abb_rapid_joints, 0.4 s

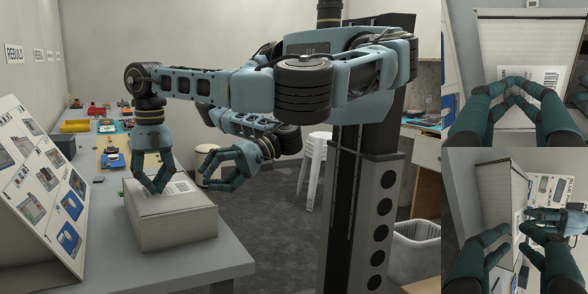R joints 60 -1 -106 106 -11 -108 101, 414 93 904, 94 4 -34, 34 1 94, 13, tips 19 -14 131, 19 15 131, -19 15 131, -19 -15 131. L joints 79 23 -80 76 79 -93 54, 539 98 906, -1 0 -100, -100 -5 1, 0, tips 19 6 131, 19 -5 131, -19 -5 131, -19 7 131. Torso joints 674. Base. Camera 632 774 1166, -33 -91 -26, -94 34 0
T_ROB_R: MoveAbsJ [59.5,-1.1,-105.8,106.3,-11.1,-107.5,101.4], vmax, fine, tool0;
T_ROB_R: g_MoveTo 13.1;
T_ROB_R: Set_thumb [18.8,-14.5,131.2];
T_ROB_R: Set_index [18.6,14.8,131.0];
T_ROB_R: Set_middle [-18.6,14.9,130.9];
T_ROB_R: Set_ring [-18.6,-14.8,131.1];
T_ROB_L: MoveAbsJ [78.9,23.3,-79.9,76.2,78.9,-93.3,54.4], vmax, fine, tool0;
T_ROB_L: g_MoveTo 0.0;
T_ROB_L: Set_thumb [18.5,6.2,130.8];
T_ROB_L: Set_index [18.6,-5.5,131.0];
T_ROB_L: Set_middle [-18.6,-4.8,130.5];
T_ROB_L: Set_ring [-18.6,7.0,131.4];
Set_torso [674.4];
Set_base [0.0,0.0,0.0];

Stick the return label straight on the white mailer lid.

T_ROB_R: MoveAbsJ [56.8,-1.2,-109.8,101.6,-13.6,-104.0,105.3], vmax, fine, tool0;
T_ROB_R: g_MoveTo 13.4;
T_ROB_R: Set_thumb [18.8,-14.7,131.2];
T_ROB_R: Set_index [18.6,15.2,131.1];
T_ROB_R: Set_middle [-18.6,15.2,131.0];
T_ROB_R: Set_ring [-18.6,-15.3,130.8];
T_ROB_L: MoveAbsJ [79.6,22.2,-79.3,74.5,78.9,-93.5,54.1], vmax, fine, tool0;
T_ROB_L: Set_thumb [18.5,-1.4,127.8];
T_ROB_L: Set_index [18.6,6.0,125.6];
T_ROB_L: Set_middle [-18.6,4.7,125.7];
T_ROB_L: Set_ring [-18.6,-6.0,125.5];
